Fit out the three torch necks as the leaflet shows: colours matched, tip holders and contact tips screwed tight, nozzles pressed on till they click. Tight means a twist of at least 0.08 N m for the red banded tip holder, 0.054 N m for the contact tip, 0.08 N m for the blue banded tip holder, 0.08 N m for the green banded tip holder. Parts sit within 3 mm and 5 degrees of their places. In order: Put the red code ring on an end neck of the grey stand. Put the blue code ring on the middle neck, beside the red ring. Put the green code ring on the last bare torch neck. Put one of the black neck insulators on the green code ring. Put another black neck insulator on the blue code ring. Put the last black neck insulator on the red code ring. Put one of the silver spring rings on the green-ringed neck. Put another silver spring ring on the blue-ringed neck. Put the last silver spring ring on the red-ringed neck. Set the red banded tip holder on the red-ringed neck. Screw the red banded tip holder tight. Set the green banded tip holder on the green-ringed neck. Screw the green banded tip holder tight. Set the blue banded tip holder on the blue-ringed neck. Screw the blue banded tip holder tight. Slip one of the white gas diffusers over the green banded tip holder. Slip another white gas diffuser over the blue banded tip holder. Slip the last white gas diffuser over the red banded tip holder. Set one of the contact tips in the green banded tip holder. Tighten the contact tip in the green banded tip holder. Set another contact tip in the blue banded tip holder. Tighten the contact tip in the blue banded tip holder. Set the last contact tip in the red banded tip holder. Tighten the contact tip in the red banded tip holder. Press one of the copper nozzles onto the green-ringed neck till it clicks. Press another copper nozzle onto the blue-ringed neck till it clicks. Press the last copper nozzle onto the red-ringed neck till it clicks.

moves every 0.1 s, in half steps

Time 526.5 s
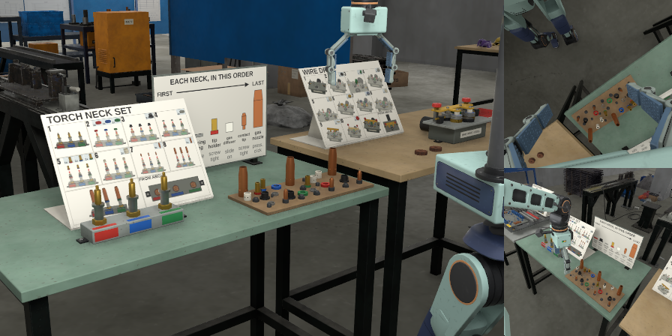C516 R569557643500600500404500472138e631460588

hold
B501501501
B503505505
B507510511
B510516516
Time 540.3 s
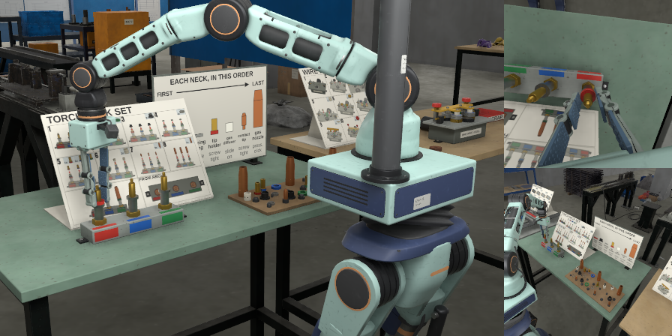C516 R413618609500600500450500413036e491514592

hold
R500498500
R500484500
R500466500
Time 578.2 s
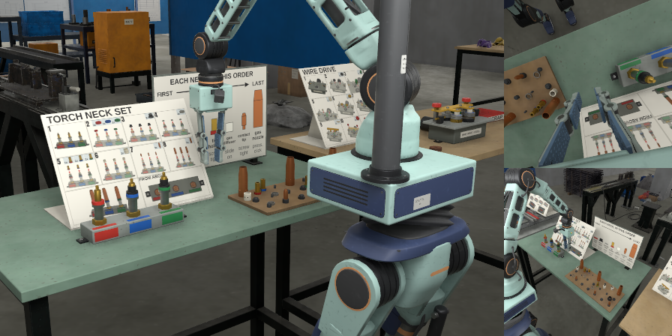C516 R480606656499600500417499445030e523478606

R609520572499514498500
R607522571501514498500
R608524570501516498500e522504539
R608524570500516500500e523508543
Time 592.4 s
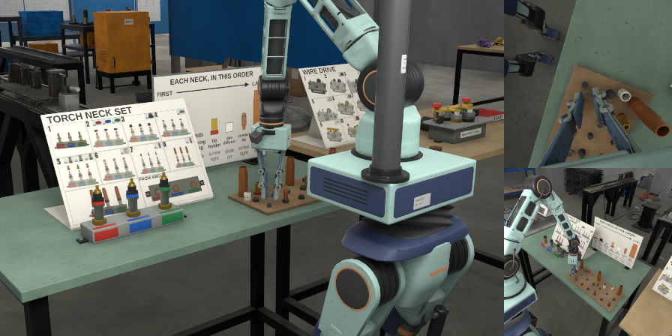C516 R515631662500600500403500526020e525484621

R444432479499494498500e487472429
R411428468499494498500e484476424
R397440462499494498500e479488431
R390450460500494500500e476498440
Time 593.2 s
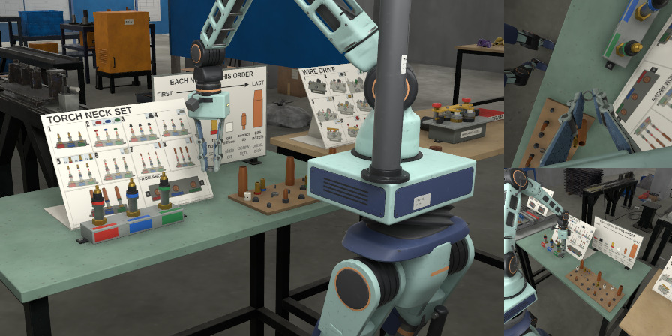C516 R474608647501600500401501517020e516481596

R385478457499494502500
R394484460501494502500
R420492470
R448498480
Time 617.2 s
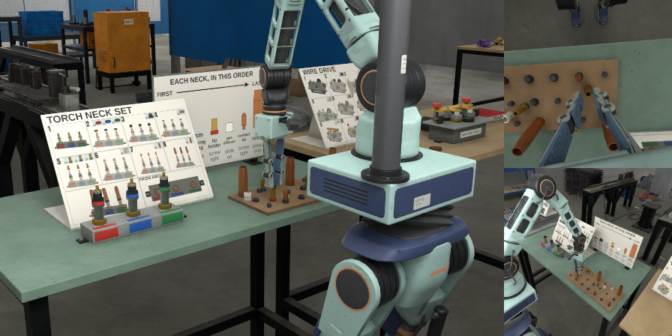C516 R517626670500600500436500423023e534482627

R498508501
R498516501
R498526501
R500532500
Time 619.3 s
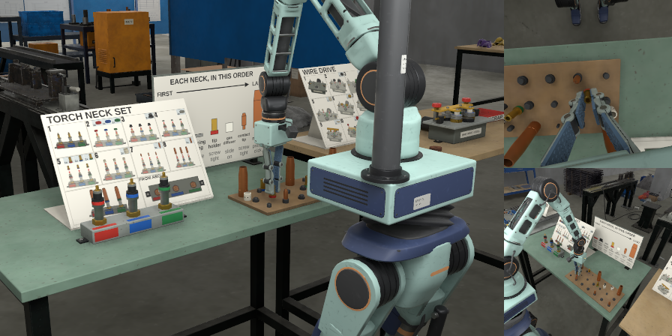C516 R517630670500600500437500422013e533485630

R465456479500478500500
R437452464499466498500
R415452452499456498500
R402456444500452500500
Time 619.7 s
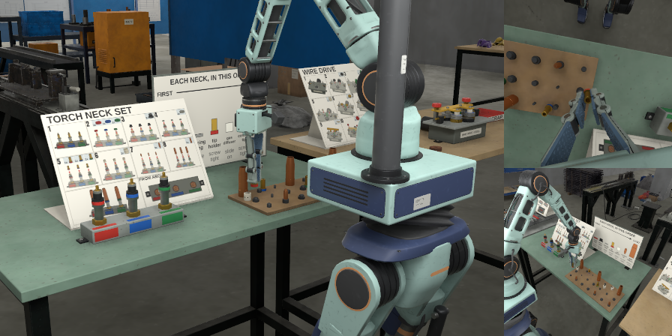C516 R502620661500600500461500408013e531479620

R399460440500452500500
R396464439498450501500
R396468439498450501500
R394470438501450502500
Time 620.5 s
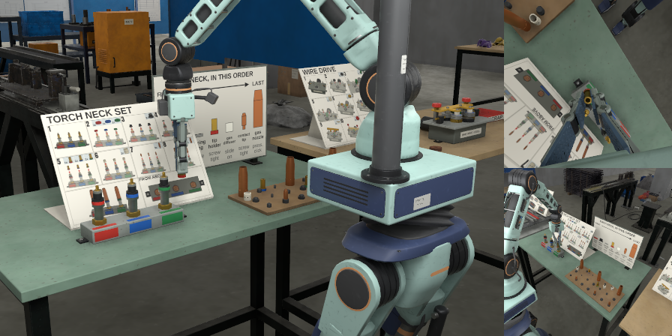C516 R456606635501600500534500406013e520481607

R394478438501450502500e456530480
R393478436501448502500e454536485
R394482438499450502500e452544487
R394484440499450502500
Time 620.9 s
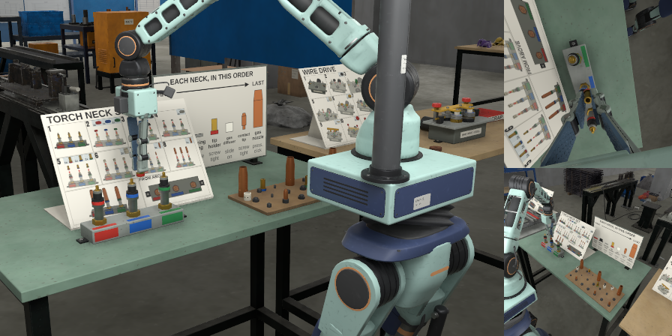C516 R433602621500600500567499426013e509490603

R396488439501454502500
R407494446501462502500
R426502455501474502500
R455506474499488502500
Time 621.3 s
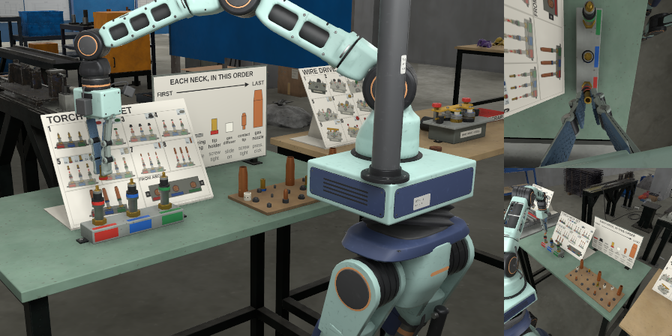C516 R415601610501600500584500445013e498504600

R475508487499496502500
R490506495
R496504499
hold
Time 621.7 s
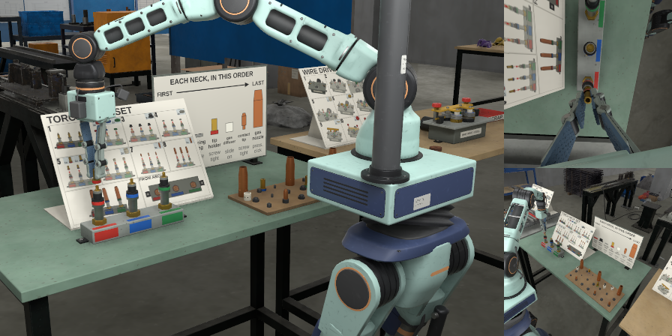C516 R412602609500600500584500446013e496507599

hold
R500500500
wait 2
R502504499
R502508499
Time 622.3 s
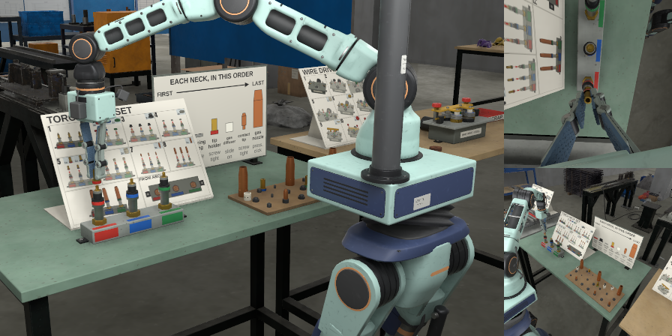C516 R413603609500600500584500446013e496507599

R500510500
R498510501
R498510501
R500510500
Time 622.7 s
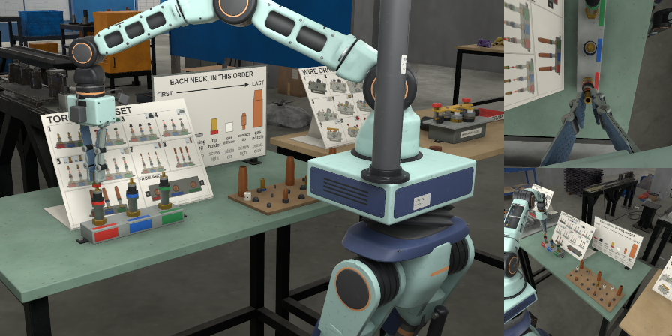C516 R412605609500600500584500446013e495508599

R500508500
R500506500
R500500500
hold
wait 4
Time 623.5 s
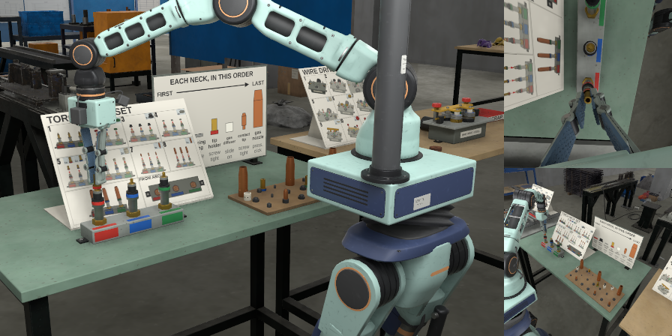C516 R413606609500600500584500446013e495509599

R500500500500542500500
R500500500500584500500
R499500498500600500500
R499500498500602500500
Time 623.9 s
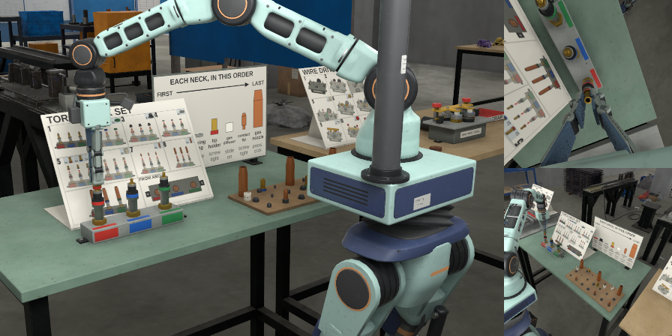C516 R413606609500600500539500408013e495508596

R499500498500600500500
R499500498500602500500
R499498498500600500500
R499498498500600500500
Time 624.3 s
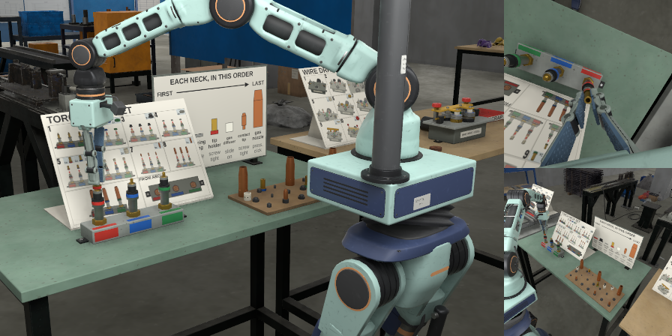C516 R413606609500600500465500406013e494508592

R499498498500600500500
R499498498500600500500
R499498498500600500500
R499498496500602500500
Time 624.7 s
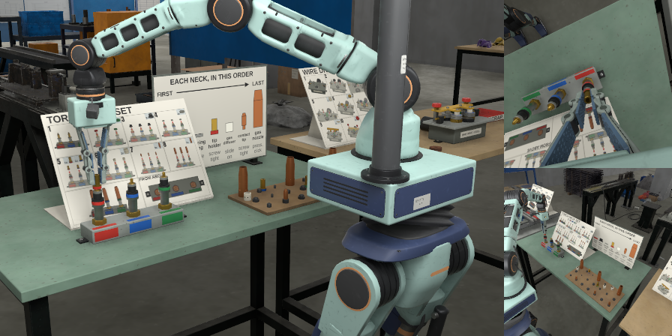C516 R413606610500600500410500456013e493509588

R499498496500598500500
R499498496500602500500
R499498496500602500500e496506474
R501498496500598500500
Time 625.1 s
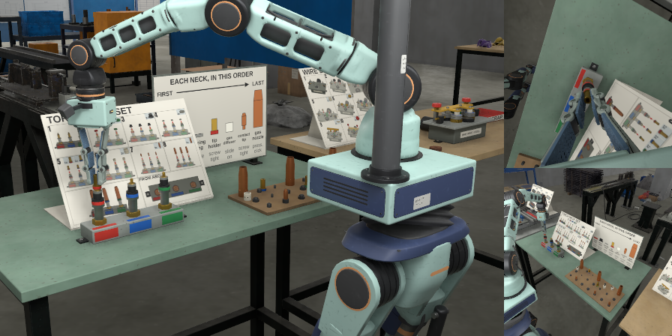C516 R413606610500600500405500530013e493510584

R501498496500600500500
R500498494500600500500
R500498494500600500500
R500498494500594500510
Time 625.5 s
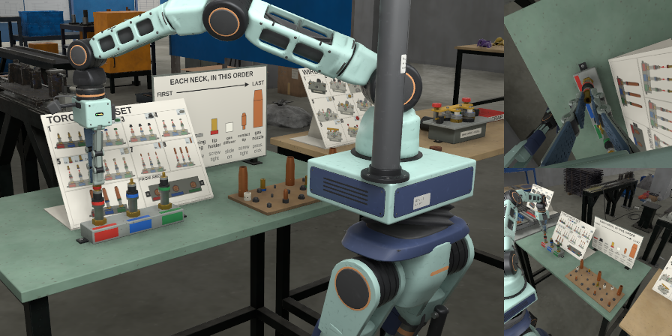C516 R413606610500600500451500587013e492512580

R500498494500558500508
hold
hold
R501502502500492500500
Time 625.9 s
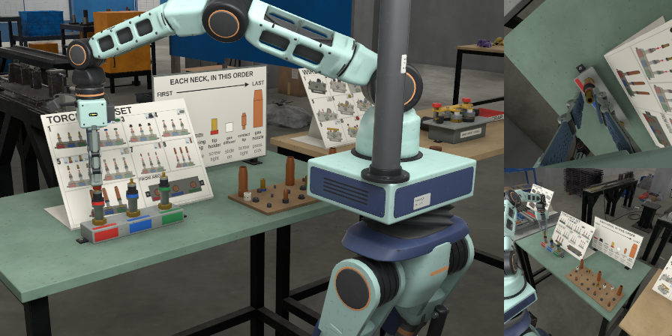C516 R413606609500600500467500594021e492512579

R501502502500456500500
R501500502500420500500
R501500502500402500500
R501500502500398500500
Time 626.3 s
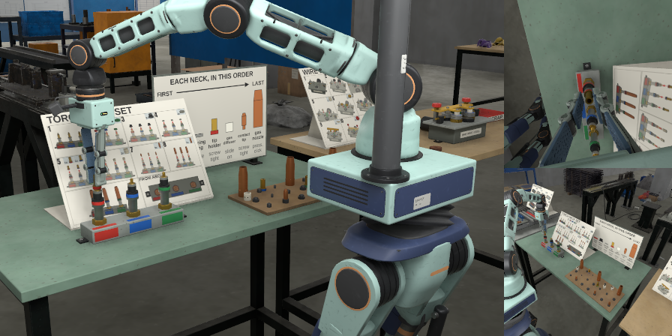C516 R413606609500600500420500559021e492511581

R500500500500396500500
R501500502500398500500
R500500500500398500500
R501500502500398500500
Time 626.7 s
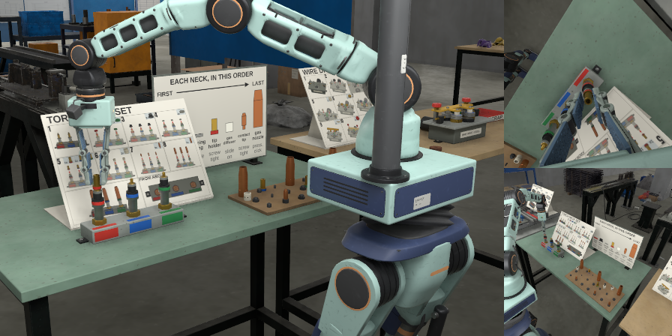C516 R413606609500600500401500486021e493509586

R501498502500398500500e502498512
R501500502500400500500
R500500500500400500500
R501500502499396498500
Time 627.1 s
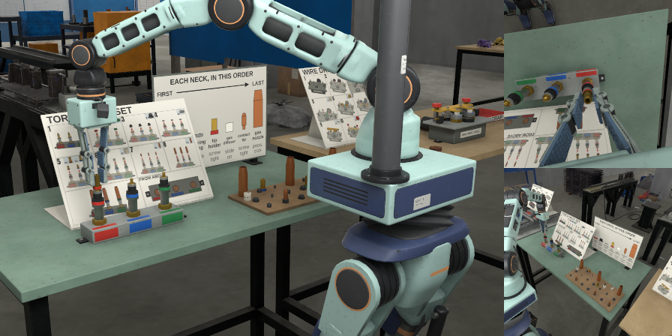C516 R413606609499600500438499422021e494508589

R500500500499396498500
R500502500500396500500
R500500500501400502500
R501500502500400500500
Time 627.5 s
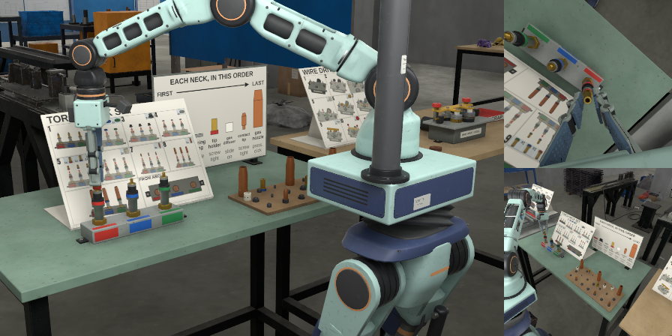C516 R413606609499600500511500401021e495508593

R500500500500400500500
R500502500500398500500
R501500502500398500500
R501500502500396500500
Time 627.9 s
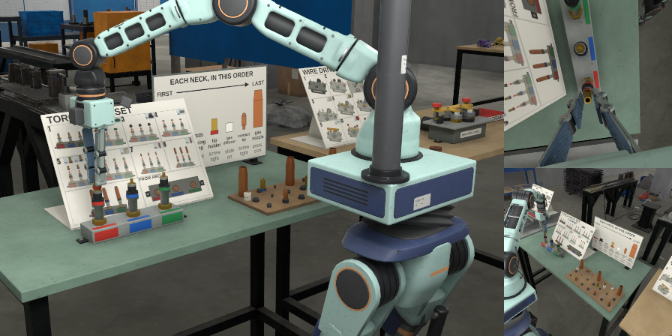C516 R413606609500600500577500436021e495508598

R500500500500398500500
R502500499500398500500
R500500500500398500500
R501502502500396500500
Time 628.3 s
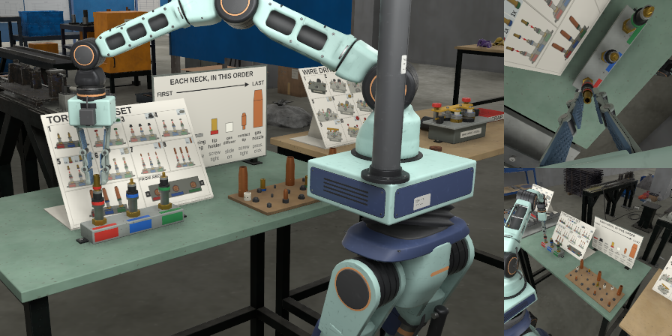C516 R413606609500600500600500508021e496509603

R500502500500398500500
R500500500500396500500
R500500500500398500500
R501500502500408500500
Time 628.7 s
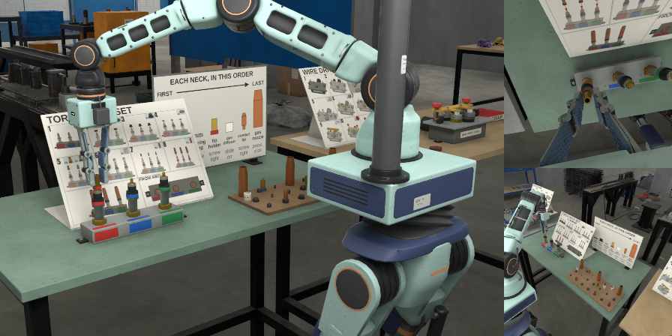C516 R413606609500600500567500575021e496511607

R500500500500440500500
R500500500500478500500
hold
R500500500500500500479
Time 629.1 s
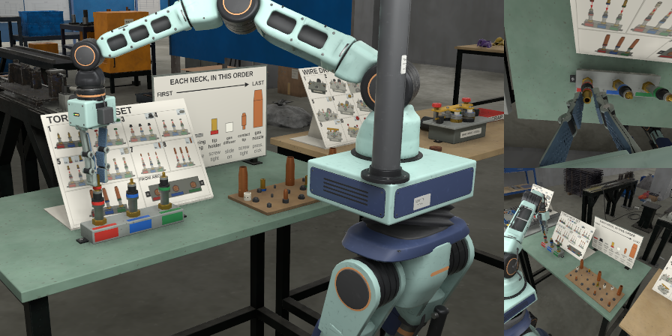C516 R413606609500600500552500585021e497511608

hold
hold
hold
hold
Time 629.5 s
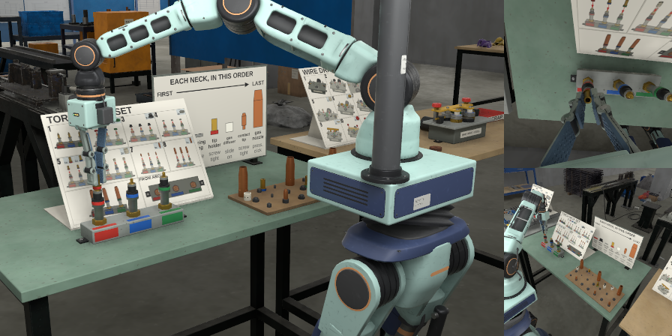C516 R413606609500600500552500586013e497511608

hold
hold
hold
R501500502500546500500
R501500502500590500500
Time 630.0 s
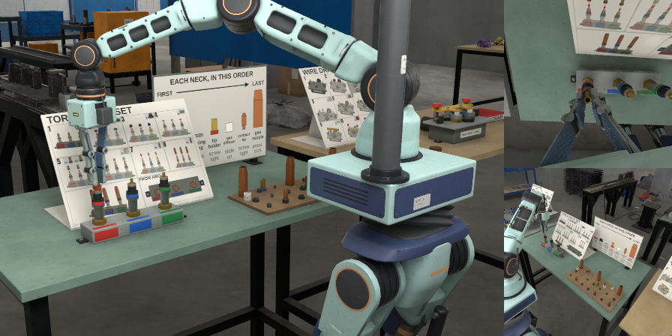C516 R413606609500600500562501578013e496511607

R501500502500608500500
R501500502502608499500
R501500502502608499500
R501498502500608500500
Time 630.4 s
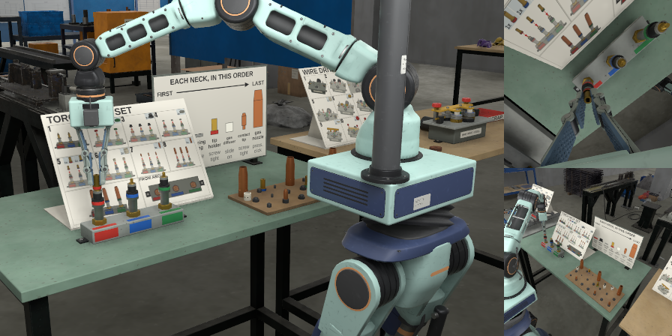C516 R413606609500600500600500510013e496510603

R501498502500610500500
R501498502502610499500
R501498502502608499500
R502498499500606500500
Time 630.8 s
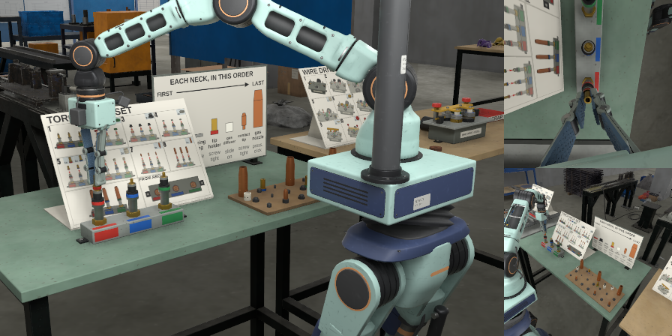C516 R412606609499600500576500435013e495509599

R502498499500608500500e495496470
R502498499499608498500
R502498499499606498500
R502498499500608500500
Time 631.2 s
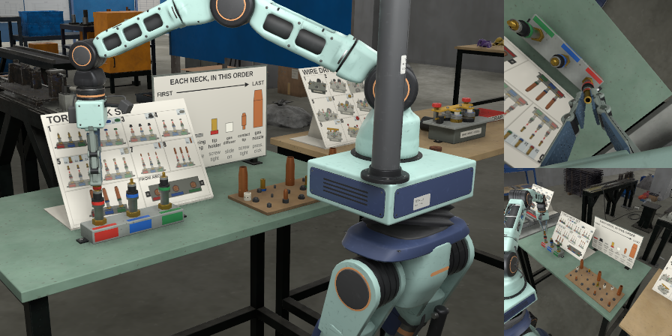C516 R412606609500600499504499400013e494508594

R501498498500608500500
R501498498500606500500
R501498498500608500500
R501498496500608500500
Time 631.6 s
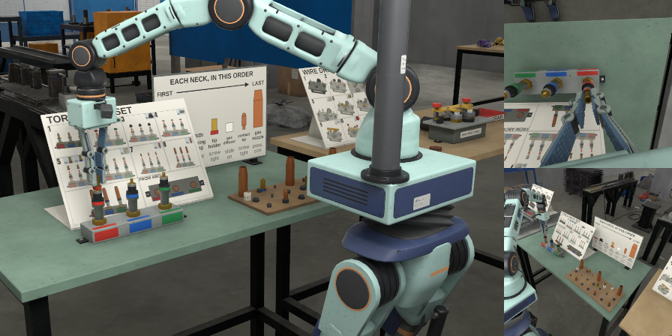C516 R413606610499600500431500428013e494509589

R501498496500608500500
R501498496500608500500
R501498496498608501500
R500498494498606501500
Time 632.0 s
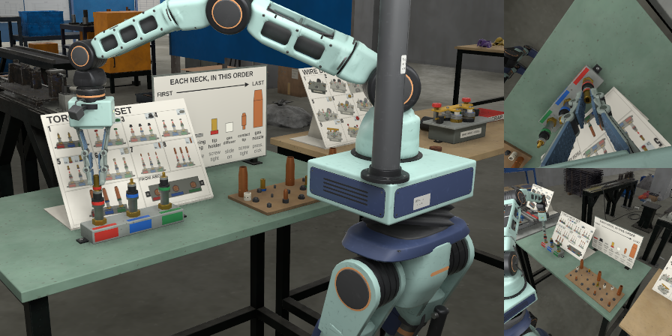C516 R413606610500600500400500501013e493510585

R498498494500606500500
R498498494500608500500
R498498494500608500500
R498496494500598500510e497510476
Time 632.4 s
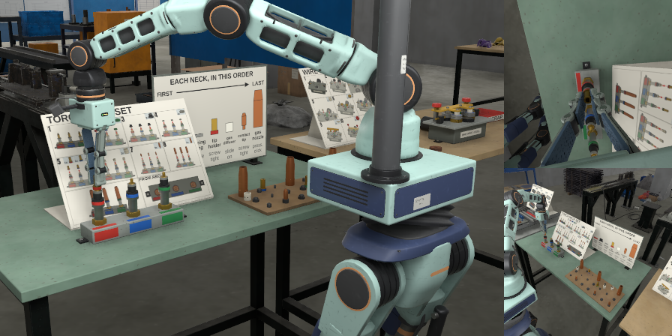C516 R413606610500600500432500573013e492512581

R498496494498560501508
R498496494499522502500
hold
R500502500502492499500
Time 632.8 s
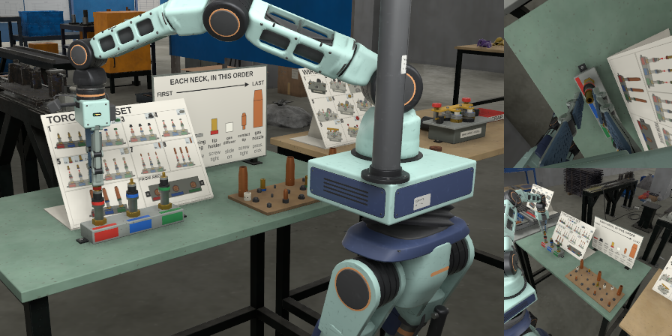C516 R413606609499600499454500589021e492512579

R500502500502456499500
R500500500500420500500
R501498502500400500500
R501500502500398500500
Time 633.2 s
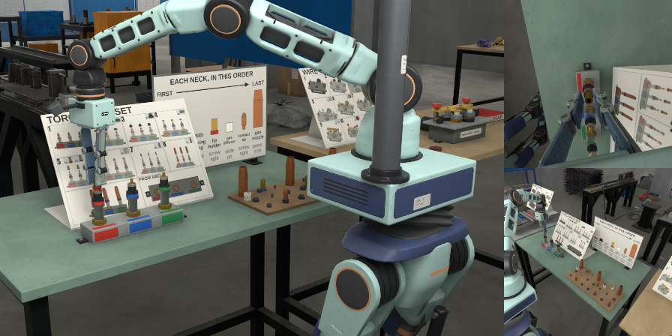C516 R413606609499600500417499556021e492511582

R500502500499398498500
R500500500499400498500
R501500502500400500500
R501500502500398500500
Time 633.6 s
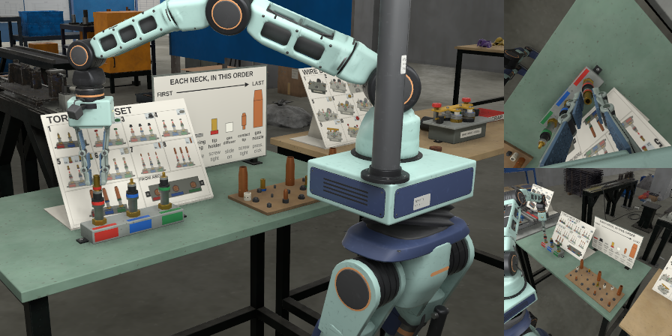C516 R413606609500600500402500483021e493510586

R501500502500396500500
R498500501500398500500
R500500500500398500500
R500500500500398500500
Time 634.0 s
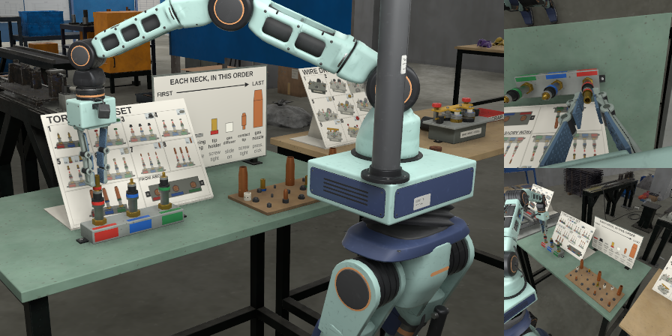C516 R413606609500600500442500419021e494509590

R501500502500398500500
R500500500500400500500
R502500499500400500500
R502500499499396498500
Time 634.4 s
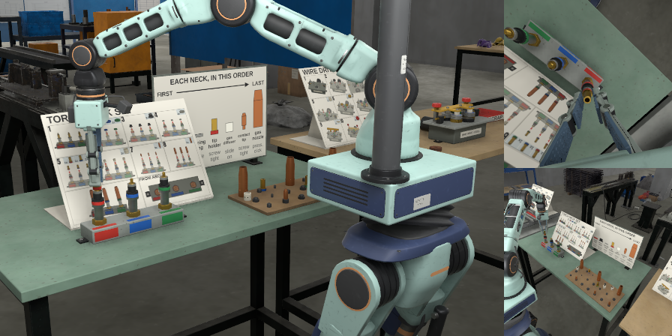C516 R413606609499600500515500401021e495508595

R501500502499398498500
R501502502500398500500
R500502500500400500500e503500512
R500500500500398500500
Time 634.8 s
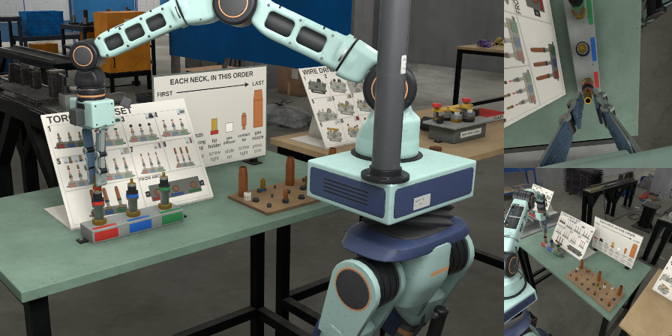C516 R413606609500600500579500439021e495509599

R500500500500396500500
R501500502500398500500
R500500500500398500500
R500500500500398500500
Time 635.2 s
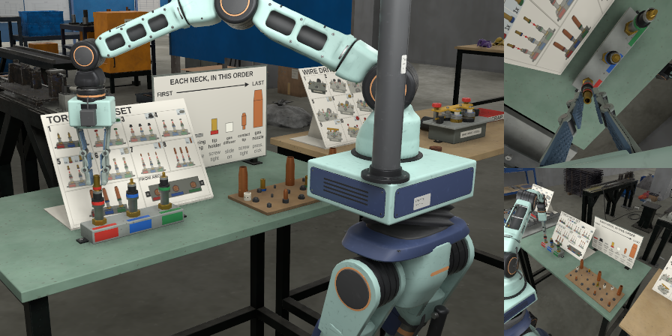C516 R413606609500600500599500512021e496509603

R500500500500398500500
R501500502500398500500
R500502500500398500500
R501502502500406500500
